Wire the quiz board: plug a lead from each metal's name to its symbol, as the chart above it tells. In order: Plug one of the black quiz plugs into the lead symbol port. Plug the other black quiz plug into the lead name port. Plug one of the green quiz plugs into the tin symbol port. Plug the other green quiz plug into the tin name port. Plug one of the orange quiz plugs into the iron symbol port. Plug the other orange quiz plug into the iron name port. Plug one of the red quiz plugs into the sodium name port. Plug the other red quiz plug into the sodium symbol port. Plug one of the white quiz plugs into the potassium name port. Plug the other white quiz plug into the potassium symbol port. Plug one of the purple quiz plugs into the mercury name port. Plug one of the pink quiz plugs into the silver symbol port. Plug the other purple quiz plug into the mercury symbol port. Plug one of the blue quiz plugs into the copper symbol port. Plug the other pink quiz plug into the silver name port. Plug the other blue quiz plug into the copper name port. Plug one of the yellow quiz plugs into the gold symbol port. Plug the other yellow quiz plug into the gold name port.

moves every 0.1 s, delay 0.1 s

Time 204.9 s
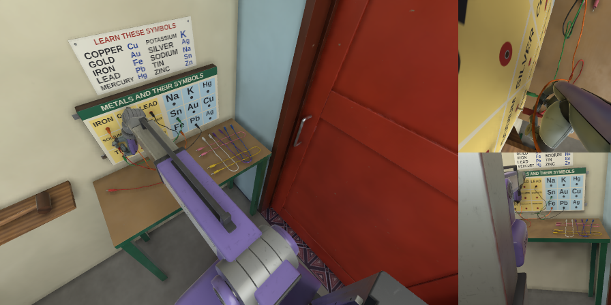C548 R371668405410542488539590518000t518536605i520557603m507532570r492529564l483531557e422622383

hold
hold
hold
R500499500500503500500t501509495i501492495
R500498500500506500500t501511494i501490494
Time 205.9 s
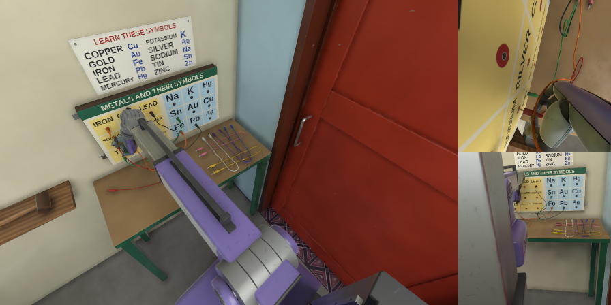C548 R370668405409542493540590515000t516536605i519556603m507532570r492529564l483531557e421622381

R497500505t503514491i503488492
R496500505t503516489i503486490
R496499505t504518488i503484489
R496499506t504520486i504483487
R495499507t505522484i505481485
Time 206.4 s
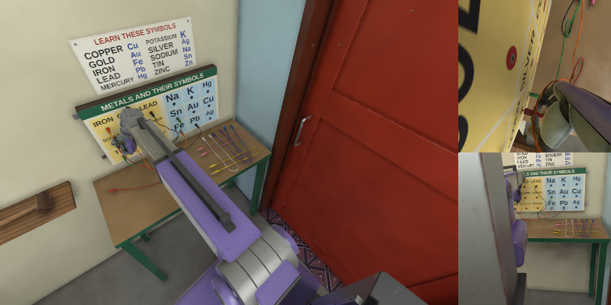C548 R372670410409542493540590515000t515537605i519556603m507532570r492529564l483531557e423624387

R494500508
R494500508
Rt507521485
hold
hold
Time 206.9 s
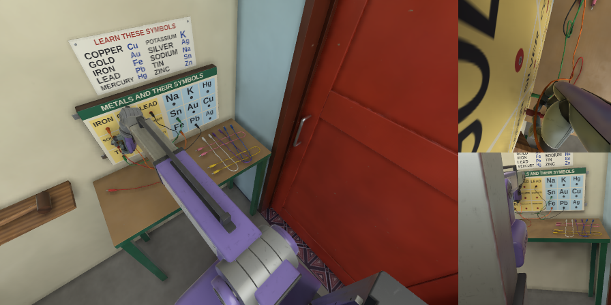C548 R371670412409542494540590515000t513538604i519556603m507532570r492529564l483531557e422624388

hold
R499499502
R502499499
R502499498t506515491i503486490m500500503r500500502l500500502
Rt505505496i501497497m500501506r499500503l500500509
Rt503496499i499506501m499503514r499501508l500501509
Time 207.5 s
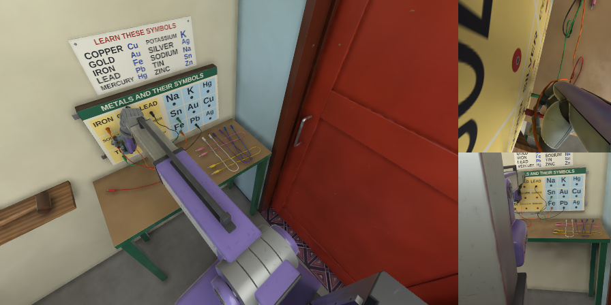C548 R376666407409542492540590516000t514537604i519556604m507532572r492529566l482531559e428620383

Rt503495500i498507501m499502509l500502511
Rt502494501i498507502m500502507
Rt502495501i499504501m500501503r500501503l500501505
Ri500501500m500501503r500501503l501501503
R502499499m500501503r500501503
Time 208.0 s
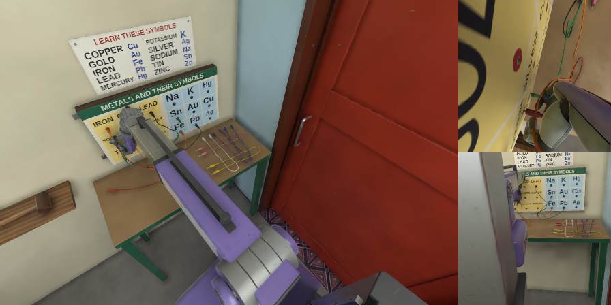C548 R369668407409542493540590515004t518531604i518564605m507535584r492531575l481532569e420622383

R503501496m500501503
R503502493501500500500t500502499i500498499
R503503490506500503500t500505498i501495498m500499498r500499498l501499498
R504503490510500506500t500508497i501493497m500498496r500499496l502499496
R504502493509500506500
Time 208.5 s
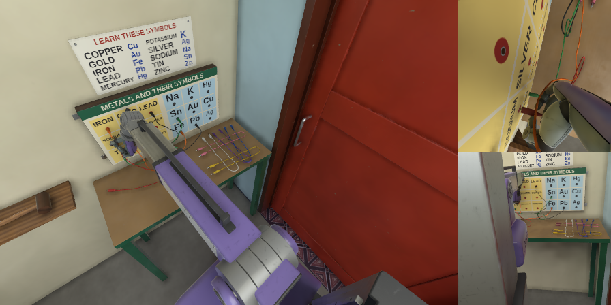C548 R370669404408539496537590521000t518535603i519560603m507535584r492531576l482532568e423624377

Rt499498501i499503501m500501503r500500502l500501502
Rt499496502i499506503m500501503l500501502
Rt499499500i500498500m500502504l500501504
Rt501510496i502488494m500500498r500500498l501500499
Rt502518490i504480487m500498496r500499496l501499496
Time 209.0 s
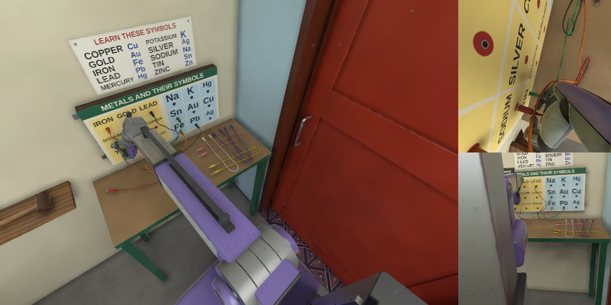C548 R370669404407537497535590525000t517536603i519557603m507536586r492531577l482532569e424626375

Rt500499501i500501501m499501501r500500501l500500501
Rt501505498i501496499m500501501r499500500l500500502
Rt502513493i502490494m500500498r500500498l501500500
Rt503517490i503485490m500498496r500499496l502499496
R499498501t503518489i503484488m500498496r500499496
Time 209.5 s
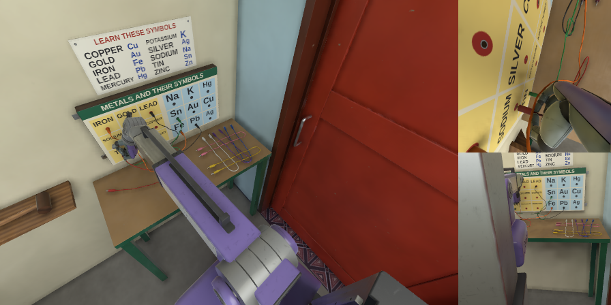C548 R370669403407537498535590524000t517539603i520554602m507535583r492530575l483531567e424626375

R498498503t504520486i504483486m500498496r500499496l502500496
R497498505m500499496r500499496l501500496
R496498506m500499496r500499496
R495499507m500499496r500499496l500499496
R494499507m500499496r500499496l500500497
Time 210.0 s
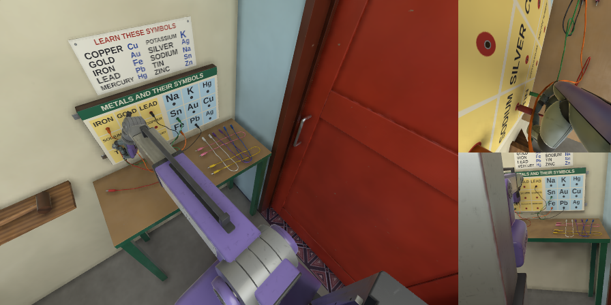C548 R375666404407537496535590525000t517539603i520553601m507533577r492529570l483530561e429623376

R495499507m500499496r500499496
R494499507i504483487m500499496r500500496l500501498
hold
Rm500500497r500500497
hold
Rm500501498r500500497l501500500
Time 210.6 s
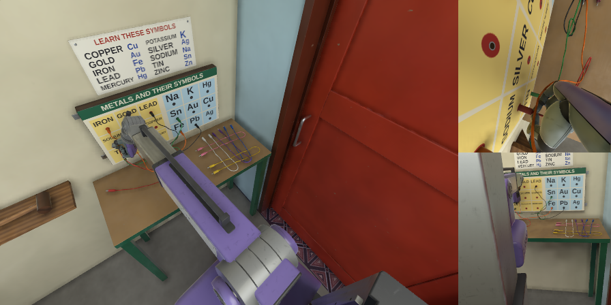C548 R372671409407537498535590524000t517539603i520553601m507532571r492528565l483531557e425627381

hold
R496499505
R500499500
R502499498t503518488i503485489m500500501r500501500l500500502
Rt502509494i501495496m500502505r499501505l501499504
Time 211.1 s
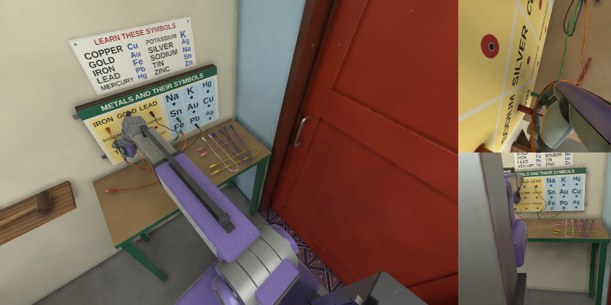C548 R372671408407536498535590524000t517539604i520553602m507533570r492528565l483531557e426627380

Rt501496499i499507501m500500511r499501506l500500509
R501499499t500493501i498512503m500501509r499502511l499501512
Rt500490502i498512503m500501506l499502510
Rt500492503m500501503r500502506
Rt501497500i500502501m500501503
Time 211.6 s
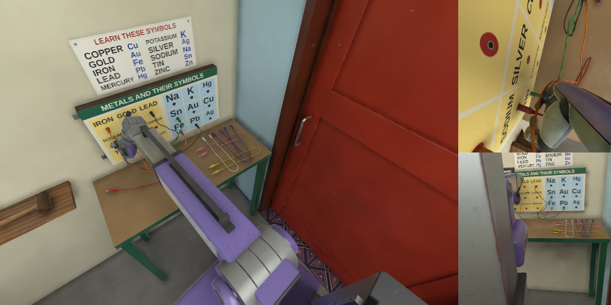C548 R377667404407537496535590525004t517530605i518566605m507534581r491531577l482532569e431624376

Rt500500499m500501503l500501502
R505497501t500498498i500501500m499501503
R512494502t500498499m499501503
R517494498i499502500m500501503
R517496489
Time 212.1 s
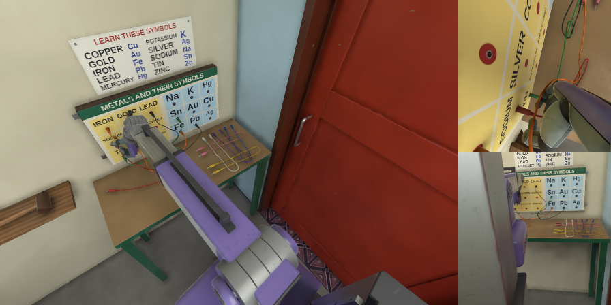C548 R381666404407537496535590525008t518528604i518567605m506535585r492532579l482532570e434623376

R518499476501499499500
R523502464503498498500m500501501
R524505457506496496500
R522507456510493494500
R516509461512491492500
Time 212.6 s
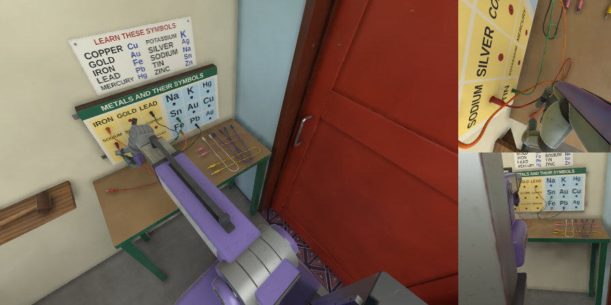C548 R383669388409541496538587533009t518528604i517568605m507536587r492532579l482532570e435625359

R510511465514490490500
R506512470514490490500
R502513473514489490500
R500514476513488491500
R497514479513488491500
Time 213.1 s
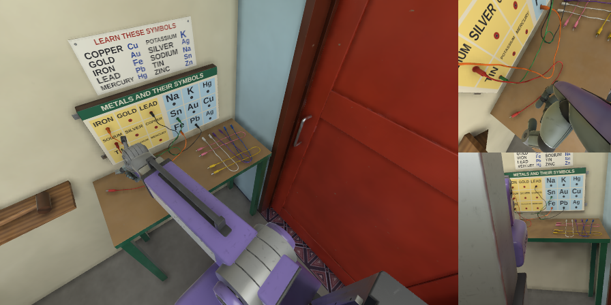C548 R393675373418557491541569559009t518528604i517568605m507536587r492532579l482532570e443627342

R495515481513488491500
R493515483513488491500
R492516485513488491500
R491516487512488491500
R489516489512488491500
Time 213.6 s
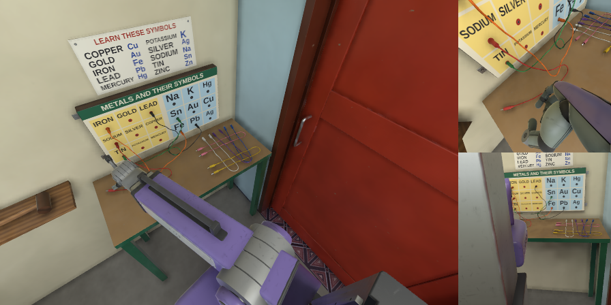C548 R390683365430571489536548580009t518528604i517568605m507536587r492532579l482532570e438633332

R487517491513488491500
R486516493513487491500
R486516496513487491500
R485516499513488492500
R484517501513488492500
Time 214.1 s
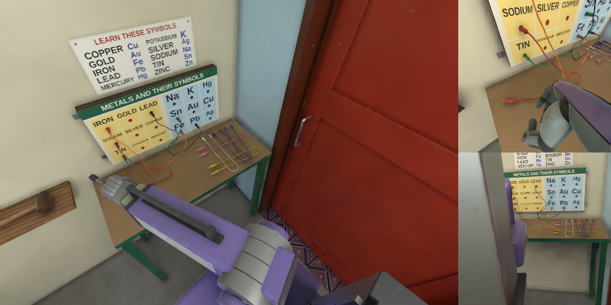C548 R384692363444582492523524594009t518528604i517568605m507536587r492532579l482532570e430640327

R482516505513488492500
R480516509513488492500
R478516515512490493500
R477516520509494495500
R479514521505497497500
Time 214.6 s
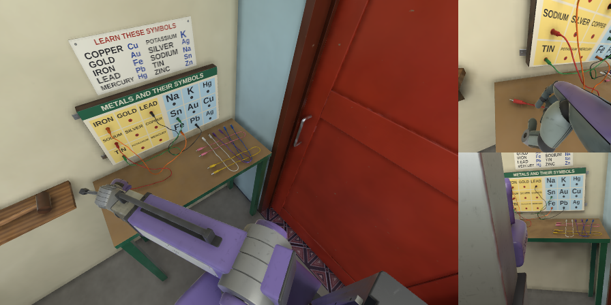C548 R374700368455589500507503600009t518528604i517568605m507536587r492532579l482532570e419650329

R484509519502500499500
R490505513
R496502507500501500500
hold
hold
